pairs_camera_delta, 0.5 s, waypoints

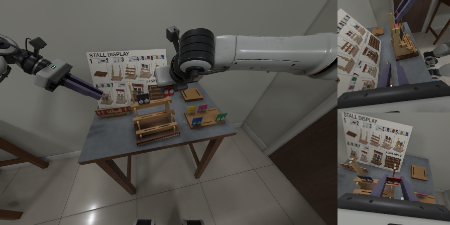R -1 -104 461, -20 2 98, 96 -20 20, 47. L -297 -76 476, 69 41 60, 21 68 -71, 20. Base. Head 1 44. Camera 1247, 0 -72 -69

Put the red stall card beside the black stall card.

R: position x=-44 y=+16 z=+12 rotation rx=-0.5 ry=-0.6 rz=-0.6 grip=-11 | L: position x=+0 y=+0 z=+0 rotation rx=+0.0 ry=+0.1 rz=+0.0
